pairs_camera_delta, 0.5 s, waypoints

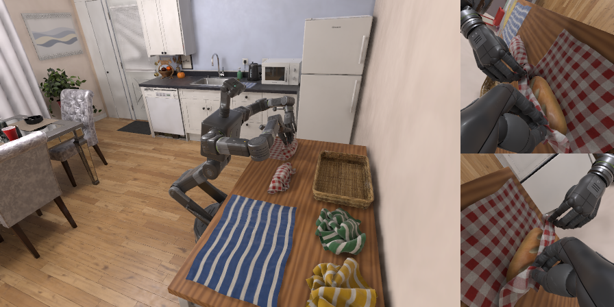R 351 -59 1587, 34 88 34, 39 -46 80, 0, tips 16 56 121, 21 68 126, 4 65 124, -12 62 122, -27 65 109. L 414 -141 1729, 34 88 33, 39 -46 80, 0, tips 15 -39 123, 22 -50 126, 4 -48 125, -12 -47 121, -28 -49 109. Base. Camera 1674, -6 -88 -48

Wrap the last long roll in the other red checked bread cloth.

R: position x=-20 y=+25 z=+24 rotation rx=-0.9 ry=+1.0 rz=-1.6 thumb thumb_x=+1 thumb_y=+7 thumb_z=-3 index index_x=+0 index_y=-10 index_z=-3 middle middle_x=+0 middle_y=-1 middle_z=-1 ring ring_x=+0 ring_y=+0 ring_z=+0 little little_x=-1 little_y=+0 little_z=+0 | L: position x=-20 y=+25 z=+24 rotation rx=-0.7 ry=+0.7 rz=-1.4 thumb thumb_x=+1 thumb_y=-13 thumb_z=-4 index index_x=-2 index_y=+11 index_z=-5 middle middle_x=+0 middle_y=+4 middle_z=-2 ring ring_x=+0 ring_y=+0 ring_z=+0 little little_x=+0 little_y=+0 little_z=+0 | base forward=+0 left=+0 turn_left=+0.0
